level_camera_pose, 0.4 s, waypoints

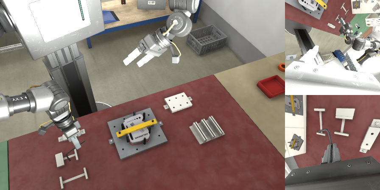R -256 823 373, 23 92 -31, -60 39 70, 4. L -20 543 577, -72 67 -16, -48 -65 -59, 88. Camera 911, 2 79 61, 100 -2 0
R436706343523592469440539570004 L495636394428567484452435441088

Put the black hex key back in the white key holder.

R429715343519587455465549580000
